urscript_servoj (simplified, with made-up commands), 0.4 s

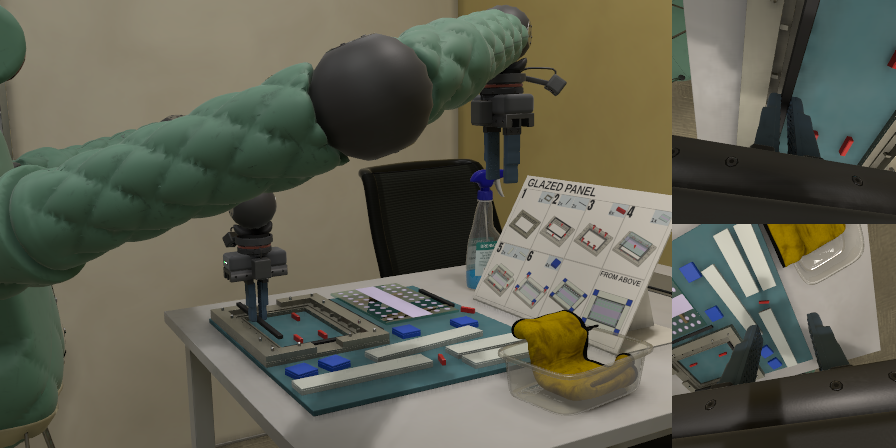R joints 114 37 -98 87 -72 98 -129, 844 -189 335, 0 0 -100, -3 -100 0, 46. L joints 103 49 -107 137 90 -79 3, 521 144 56, 0 0 -100, 99 12 0, 9. Torso joints 490. Camera 234 -1225 476, 31 94 -18, 95 -32 -3
right: servoj([1.9882, 0.6530, -1.7024, 1.5164, -1.2585, 1.7051, -2.2486])
right: rq_move(148)
left: servoj([1.8014, 0.8607, -1.8724, 2.3890, 1.5734, -1.3751, 0.0525])
left: rq_move(235)
set_torso([0.490])

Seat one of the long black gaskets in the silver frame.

right: servoj([1.9886, 0.6535, -1.7024, 1.5178, -1.2586, 1.7052, -2.2479])
left: servoj([1.7886, 0.8619, -1.8790, 2.3934, 1.5507, -1.3687, 0.0637])
left: rq_move(240)
